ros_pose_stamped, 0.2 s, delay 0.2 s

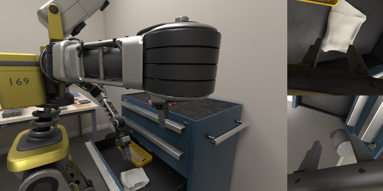R 348 -269 421, 18 1 -98, 83 54 15, 56. L 331 16 93, 1 -48 -87, 2 -87 48, 50. Base. Camera 8 -626 614, 55 81 -20, 83 -56 0
right_pose: {position: {x: 0.3484, y: -0.2686, z: 0.4206}, orientation: {x: 0.476, y: 0.875, z: 0.047, w: 0.075}}
right_gripper: {position: 0.0564}
left_pose: {position: {x: 0.3315, y: 0.0162, z: 0.0932}, orientation: {x: 0.968, y: 0.012, z: 0.003, w: 0.250}}
left_gripper: {position: 0.0499}
base: {forward: 0.0000, left: 0.0000, turn_left: 0.000}

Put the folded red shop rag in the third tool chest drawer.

right_pose: {position: {x: 0.3483, y: -0.2686, z: 0.4205}, orientation: {x: 0.476, y: 0.875, z: 0.047, w: 0.074}}
left_pose: {position: {x: 0.3344, y: 0.0394, z: 0.1609}, orientation: {x: 0.991, y: 0.019, z: 0.002, w: 0.132}}
base: {forward: -0.0002, left: 0.0000, turn_left: 0.000}
